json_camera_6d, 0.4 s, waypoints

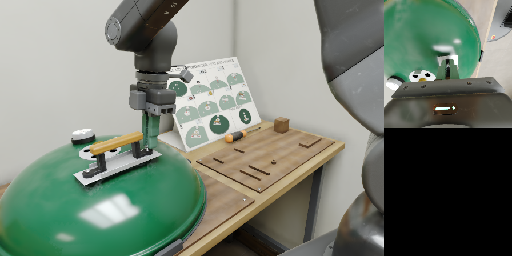R -93 30 620, -7 96 27, 67 25 -70, 8. Camera 410, -2 -93 -36
{"arm": {"position": [-0.093, 0.030, 0.620], "rotation": [0.742, -0.130, 0.658, 0.667, 0.252, -0.702], "gripper": 0.008}}

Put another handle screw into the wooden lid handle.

{"arm": {"position": [-0.091, 0.035, 0.619], "rotation": [0.960, 0.033, 0.279, 0.251, 0.342, -0.905], "gripper": 0.000}}
